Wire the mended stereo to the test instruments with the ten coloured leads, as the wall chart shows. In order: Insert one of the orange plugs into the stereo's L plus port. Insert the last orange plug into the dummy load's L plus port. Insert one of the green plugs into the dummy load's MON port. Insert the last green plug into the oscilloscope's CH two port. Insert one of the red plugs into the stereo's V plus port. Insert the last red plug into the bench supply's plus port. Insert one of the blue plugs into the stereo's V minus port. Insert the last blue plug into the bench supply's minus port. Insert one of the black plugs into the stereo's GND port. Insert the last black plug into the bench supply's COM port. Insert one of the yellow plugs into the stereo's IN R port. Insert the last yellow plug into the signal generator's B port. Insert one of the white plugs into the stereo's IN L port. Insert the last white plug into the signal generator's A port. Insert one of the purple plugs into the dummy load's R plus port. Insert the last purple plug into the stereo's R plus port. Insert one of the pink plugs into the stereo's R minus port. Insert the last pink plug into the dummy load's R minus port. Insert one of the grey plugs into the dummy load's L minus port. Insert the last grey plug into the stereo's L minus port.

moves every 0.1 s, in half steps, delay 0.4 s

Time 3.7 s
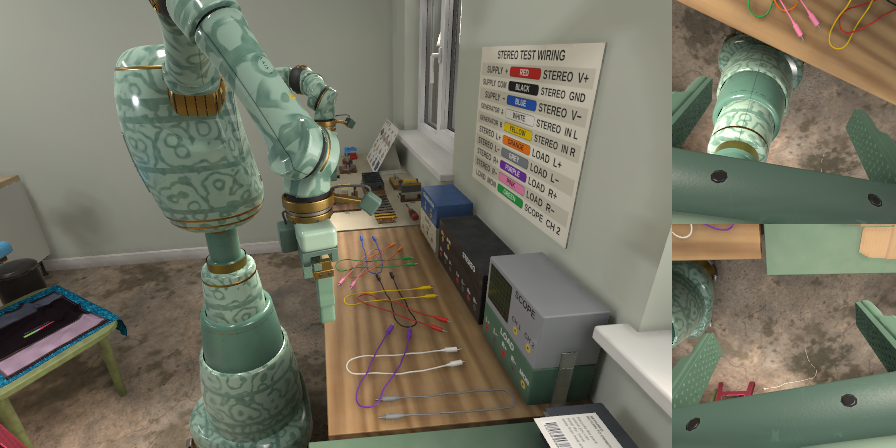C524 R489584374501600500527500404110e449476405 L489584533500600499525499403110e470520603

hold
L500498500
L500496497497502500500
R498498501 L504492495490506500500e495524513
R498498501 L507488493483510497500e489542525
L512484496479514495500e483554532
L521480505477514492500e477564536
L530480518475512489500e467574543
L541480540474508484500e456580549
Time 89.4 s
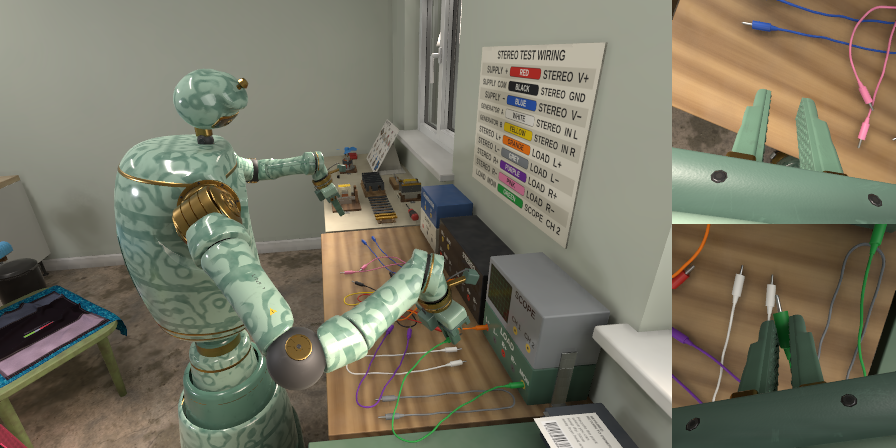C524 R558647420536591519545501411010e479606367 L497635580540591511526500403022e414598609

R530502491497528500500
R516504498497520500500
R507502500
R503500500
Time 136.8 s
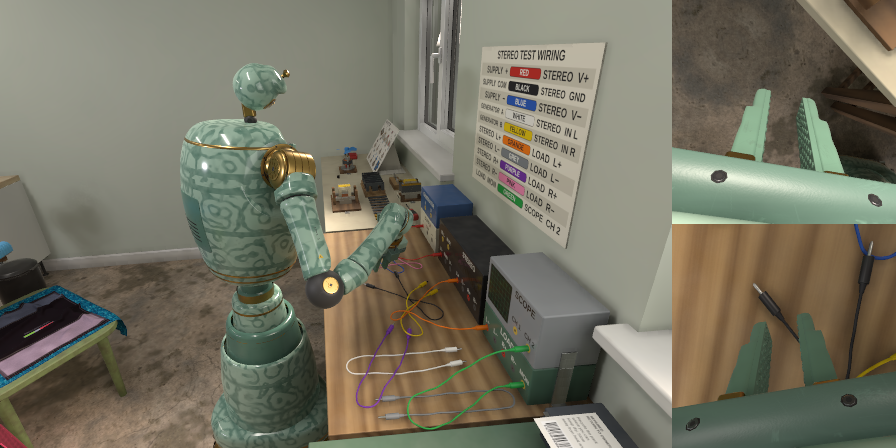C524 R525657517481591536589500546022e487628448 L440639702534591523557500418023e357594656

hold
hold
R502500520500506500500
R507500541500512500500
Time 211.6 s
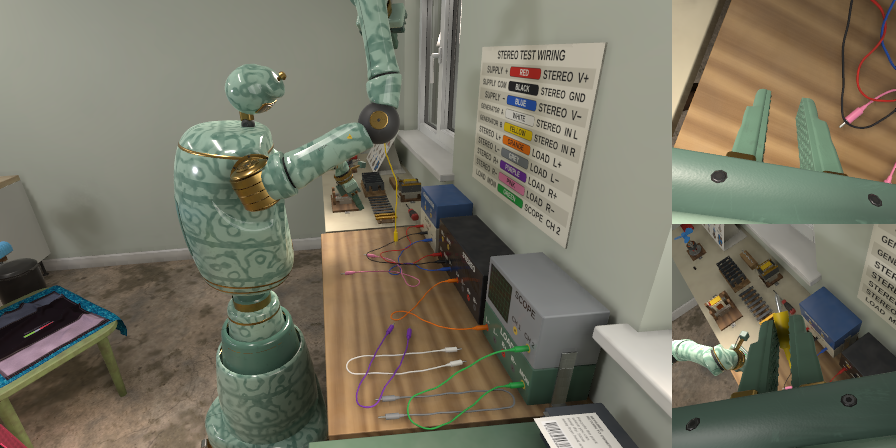C524 R538499537534554577591500459010e522538472 L516638599539591510525500403022e448612645

hold
hold
hold
hold
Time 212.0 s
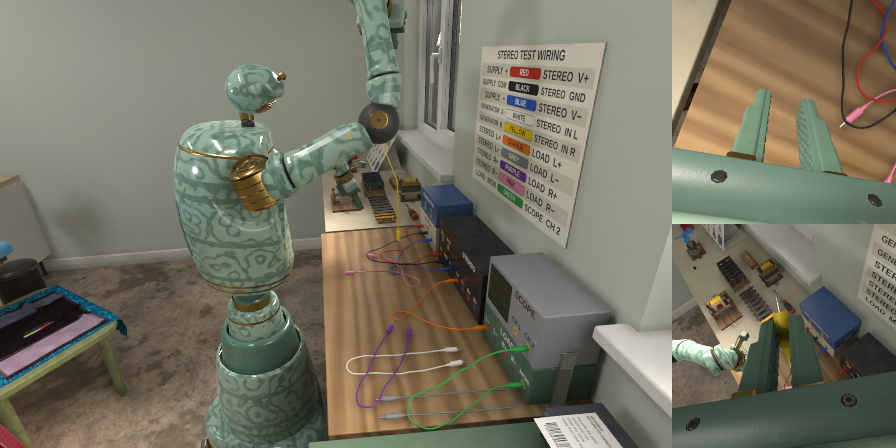C524 R538499537534554577591500459010e522538472 L516638599539591510525500403022e448612645

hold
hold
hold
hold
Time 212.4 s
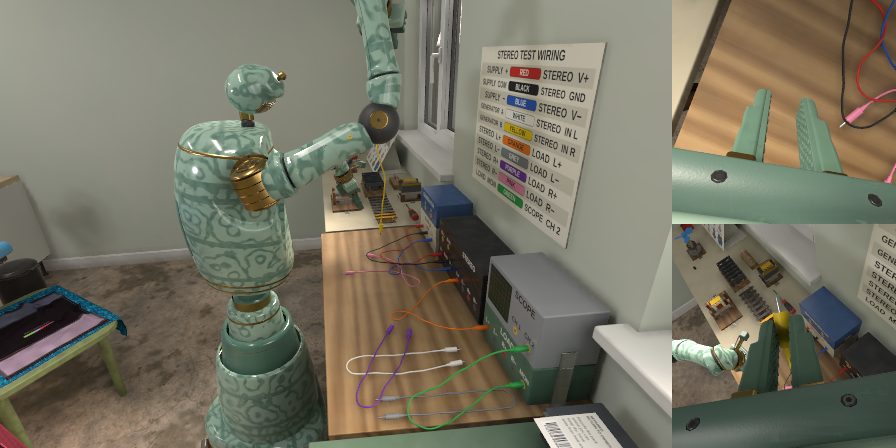C524 R538499537534554577591500459010e522538472 L516638599539591510525500403022e448612645

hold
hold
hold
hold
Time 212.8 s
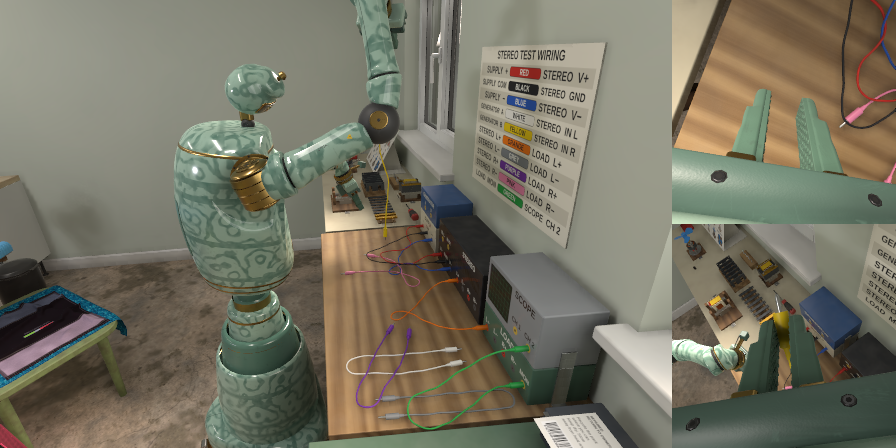C524 R538499537534554577591500459010e522538472 L516638599539591510525500403022e448612645

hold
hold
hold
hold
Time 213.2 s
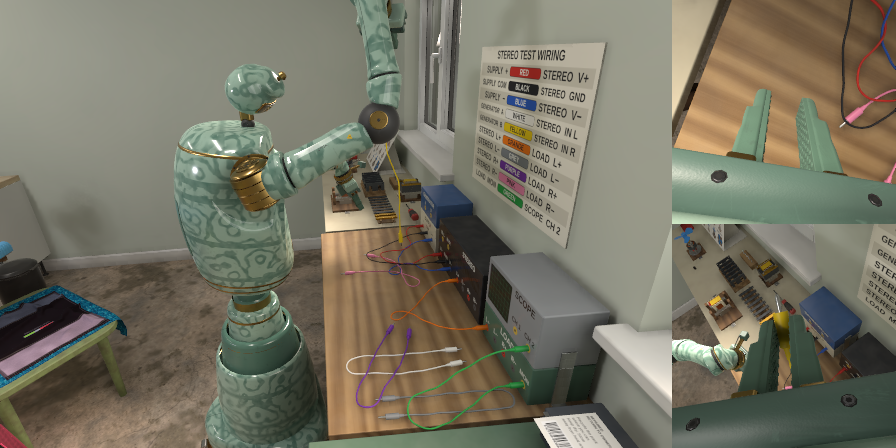C524 R538499537534554577591500459010e522538472 L516638599539591510525500403022e448612645

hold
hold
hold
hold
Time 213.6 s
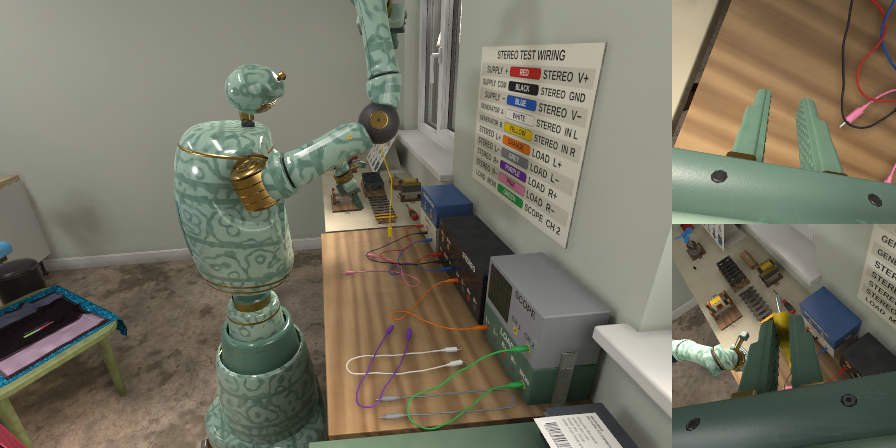C524 R538499537534554577591500459010e522538472 L516638599539591510525500403022e448612645

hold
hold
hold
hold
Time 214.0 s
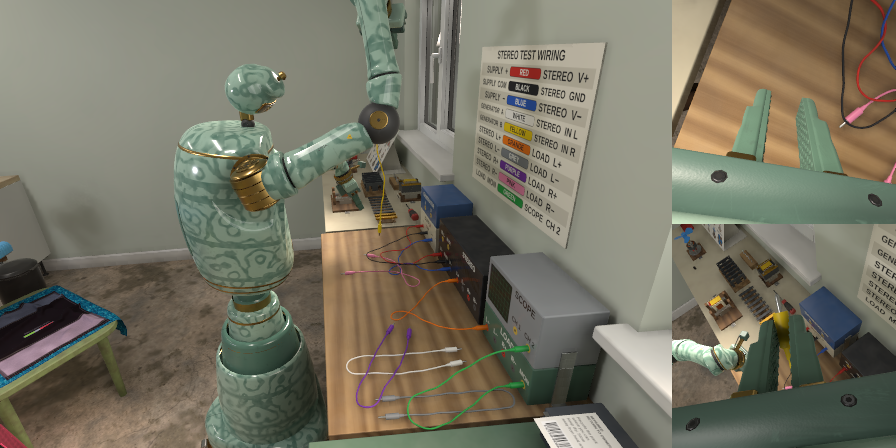C524 R538499537534554577591500459010e522538472 L516638599539591510525500403022e448612645

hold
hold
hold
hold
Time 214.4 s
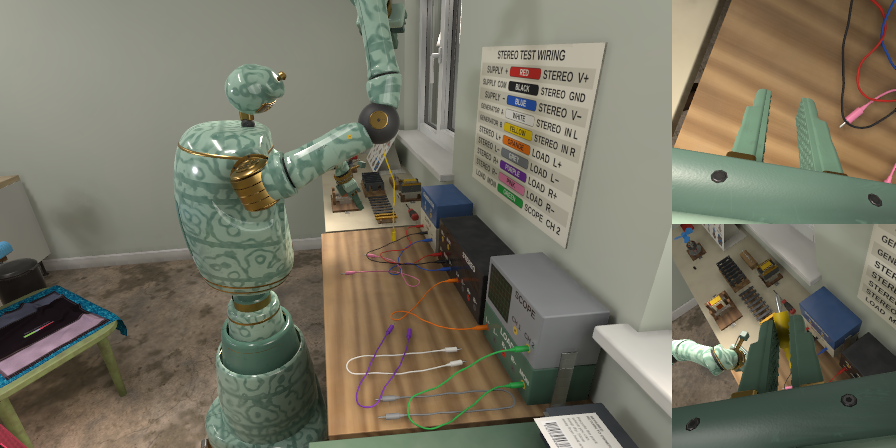C524 R538499537534554577591500459010e522538472 L516638599539591510525500403022e448612645

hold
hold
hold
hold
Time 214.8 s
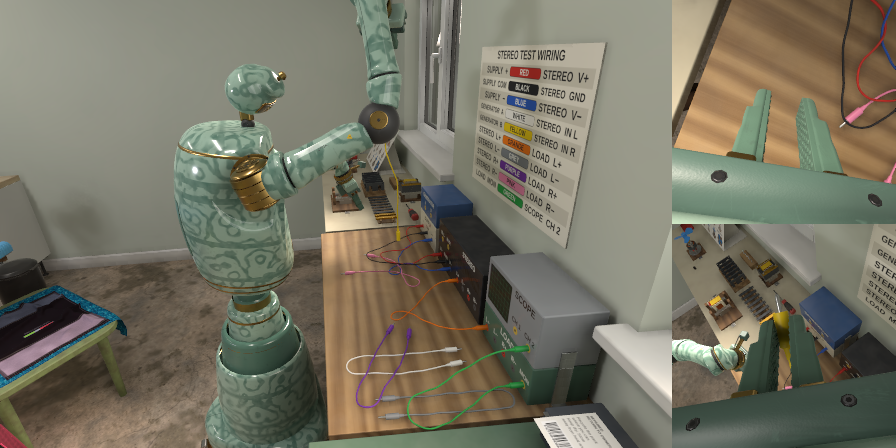C524 R538499537534554577591500459010e522538472 L516638599539591510525500403022e448612645

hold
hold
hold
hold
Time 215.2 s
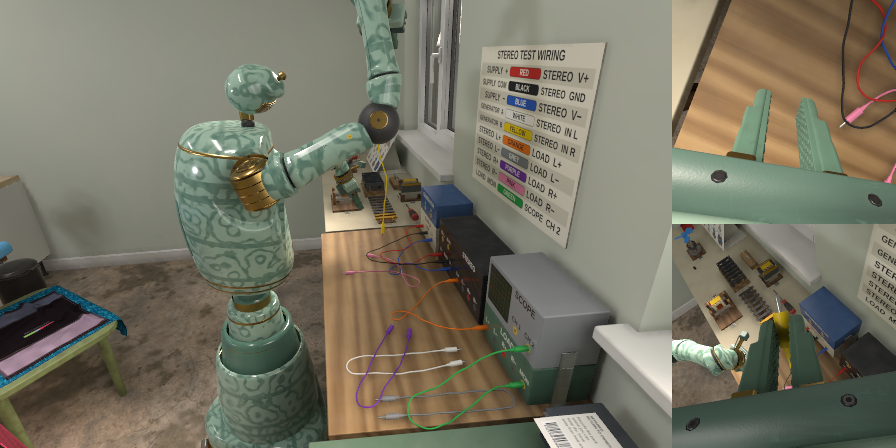C524 R538499537534554577591500459010e522538472 L516638599539591510525500403022e448612645

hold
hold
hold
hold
